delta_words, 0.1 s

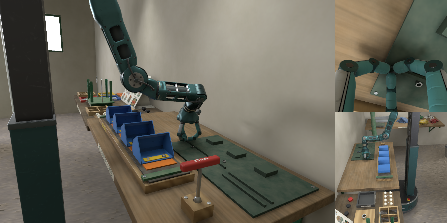R 102 379 921, 0 100 0, 36 0 -93, 10, tips 0 -12 136, 12 7 137, -12 7 137. Base. Camera 1242, 1 26 97, 100 -4 0

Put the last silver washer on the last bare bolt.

R left 1 down 1 tipaway 0 close 10t500500499i497498497m503499498 B500500500
